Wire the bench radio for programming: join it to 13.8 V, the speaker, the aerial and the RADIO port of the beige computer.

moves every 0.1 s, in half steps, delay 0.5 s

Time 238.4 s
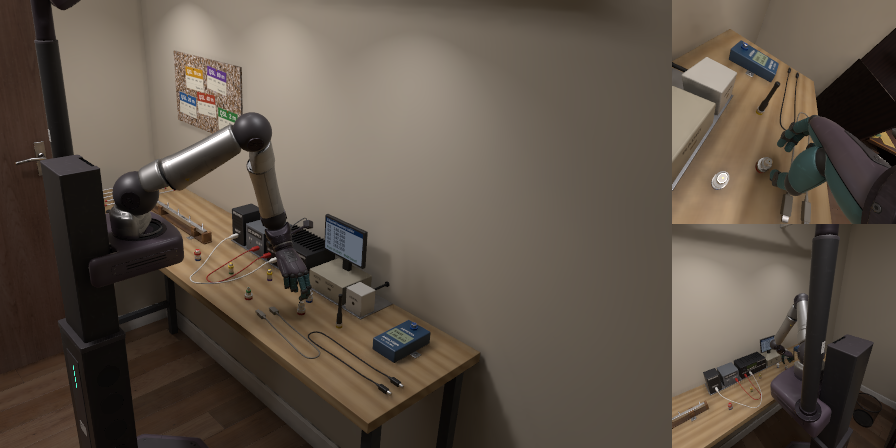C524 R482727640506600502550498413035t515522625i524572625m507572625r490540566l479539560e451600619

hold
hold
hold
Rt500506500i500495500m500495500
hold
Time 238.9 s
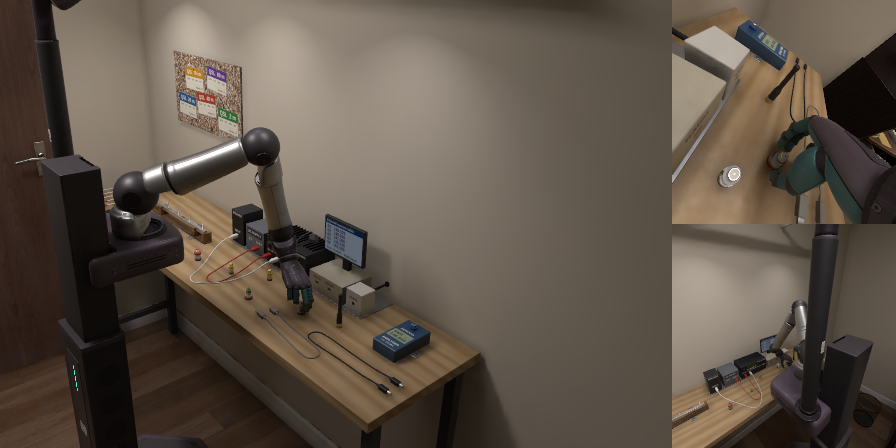C524 R483737640500600500550500413036t515521625i524572625m507572625r490540566l479539560e455609621

Ri500495500
Rt500505500i500495500m500495500
Rt500504500i500495500
Rt500505500i500495500m500495500
Rt500504500i500495500m500495500
Rt500505500i500495500m500495500
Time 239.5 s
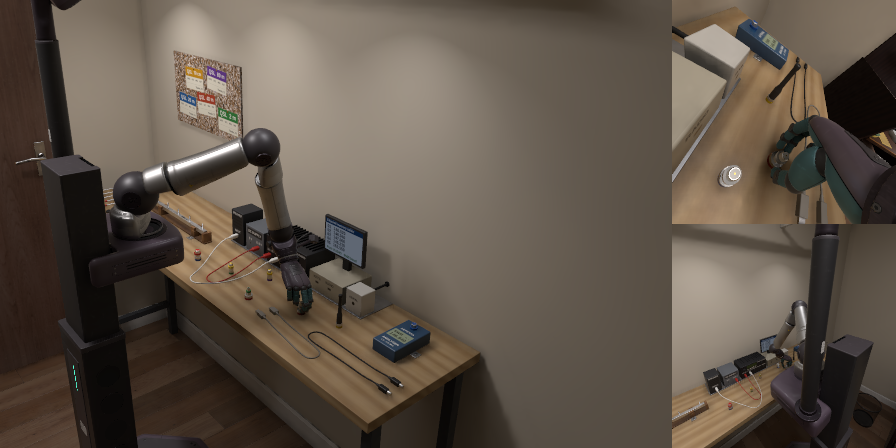C524 R482738640500600500550500413027t515526625i524568625m507568625r490540566l479539560e455610621

Rt500501500i500499500m499500500
Rt501506498i499499499m499499499r500500499l500500499
Rt501511496i499497498m500497498r500500497l500500497
R498498499t501512496i499494498m500495498
Rr500500497
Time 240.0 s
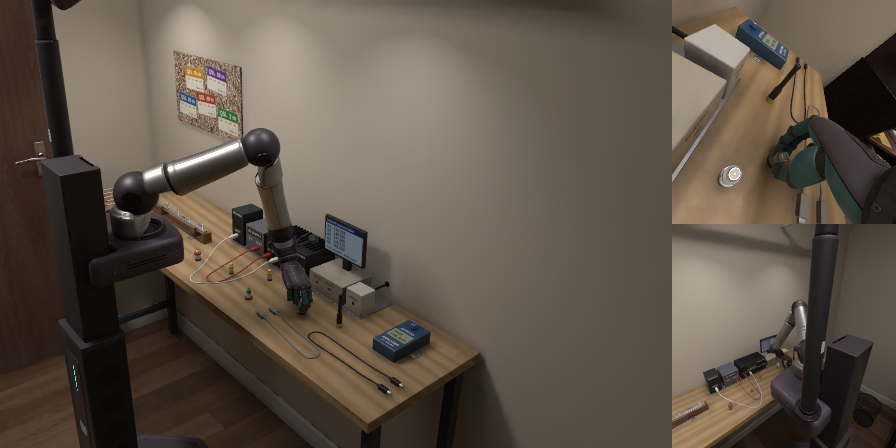C524 R482737640500600500550499413016t515531625i524562626m507562625r490540566l479539560e455610621

Ri499493498r500500497l501501497
Rr500500497
Rr500500497
Rr500500497l500500498
hold
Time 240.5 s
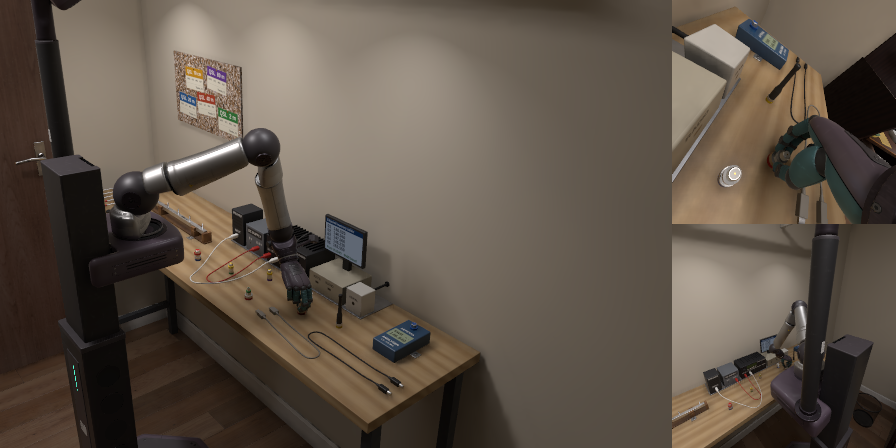C524 R482737640500600500550500413013t515534624i524562625m506562625r490540564l479539557e455610621

R497494501r500501497l500500498
R495486504
R488482516
R478482531r499501499l500501499
R472490542
R472500542
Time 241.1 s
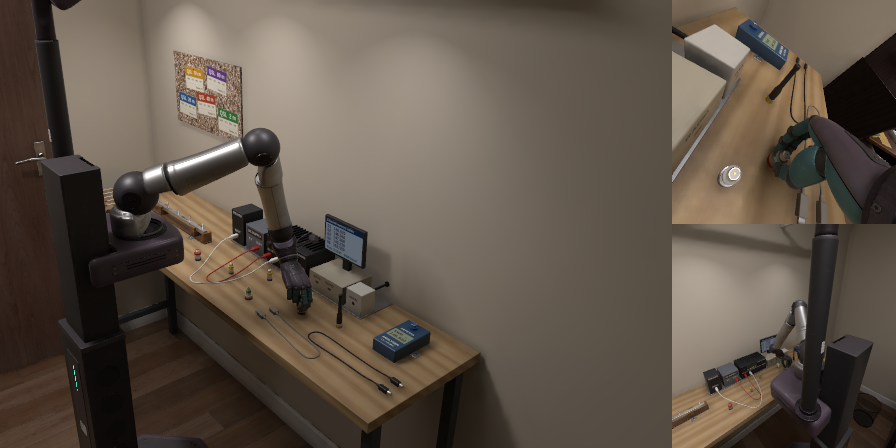C524 R482737640500600500550500413012t515534624i524561625m506561625r490540559l479540553e455609621

R477508533r500502499l500501499
R484514521
R490512510
R495510504
hold
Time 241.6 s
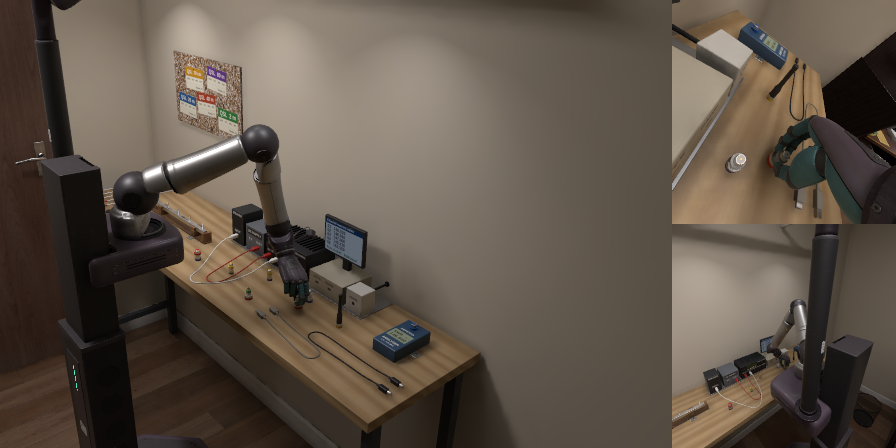C524 R479735645500600500550499413012t515534624i524561625m506561625r490541557l478541552e454608623

hold
R499500497
hold
hold
Rt501505499i499497499m500498499
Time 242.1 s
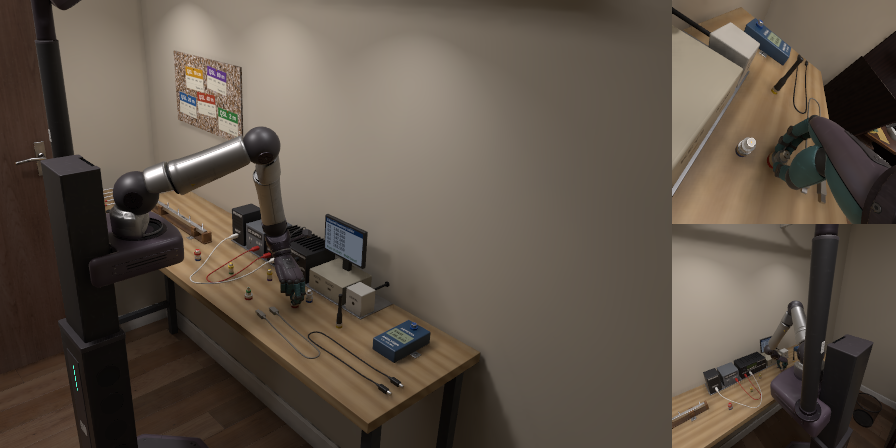C524 R477737649500600500550499413012t515534624i524561625m506561625r490543556l478542551e455610627

Rt500499500i500499500m500499500
Rt500498500i500502500m500502500
Rt500496500i500504500m500505500
Rt500490500i500511500m500511500r500499502l500499501
Rt500490500i500510500r500500504l501497503
Rt500493500i500506500r500499504l500499504
Rr500498506l500499503
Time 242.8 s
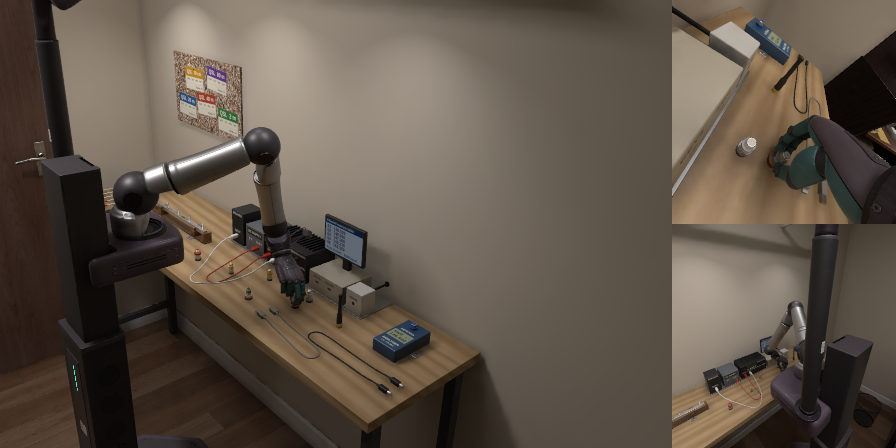C524 R477737649500600500550500413014t515533624i524561625m506561625r490543556l478542551e455611627

Rr500498505l500501504
Rr500500503l501499505
Rr500500502
Rr500500502
hold
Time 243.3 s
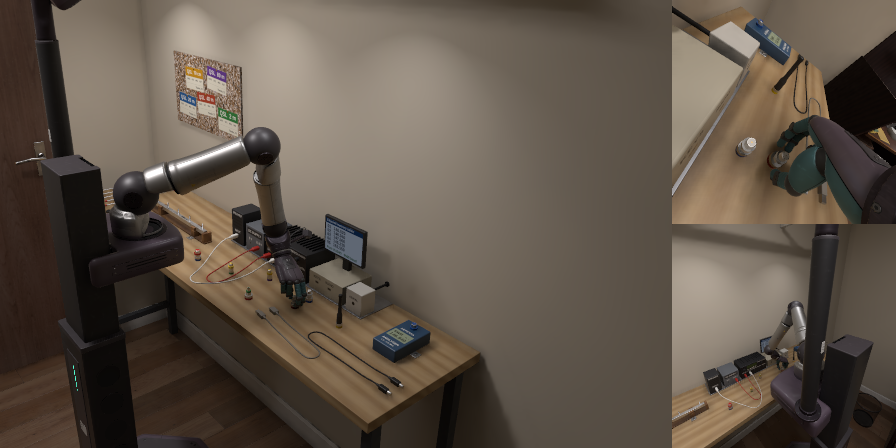C524 R477737649500600500550499413035t515522624i524572625m506572625r490543559l478540553e455610627

hold
R498490499
R498476499
R498458499e490470481
R498442499
R498444499
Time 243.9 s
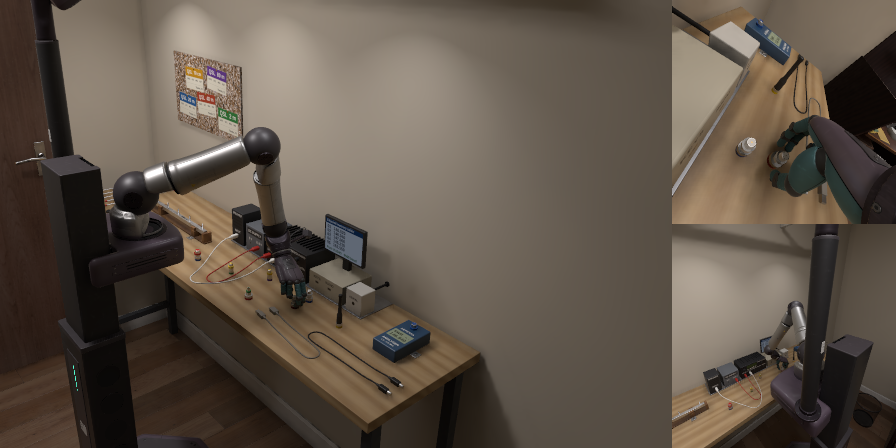C524 R477737649500600500550499413036t515521624i524572625m506572625r490541566l479539559e455610627

R498462499
hold
R498494499
hold
R498498499
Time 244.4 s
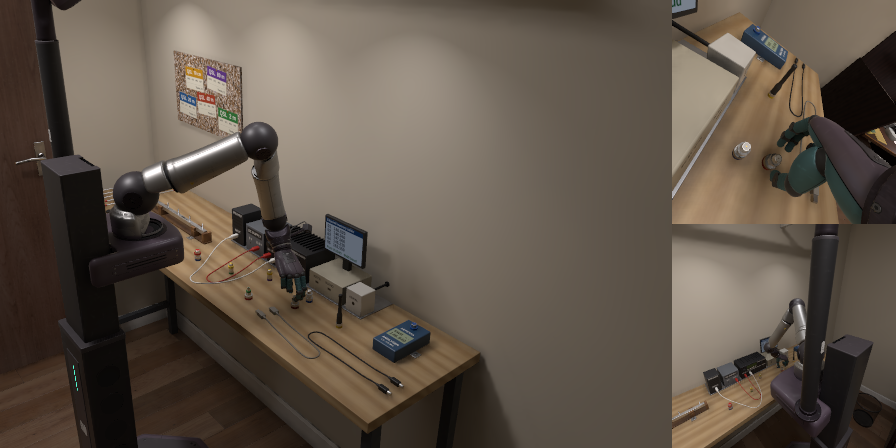C524 R477731649500600500550500413036t515521624i524572625m506572625r490541566l479539559e454607625

R498498499500498500500t500505500i500495500m500496500
R496494495500490500500
R492488491499478497500m500496500
R487480483500462496500t500504499i499498499
R482474479501446494500t500499500i500499500m500501500
R477474476501432494500t501507498i499496499m500497499r500500499l500500499
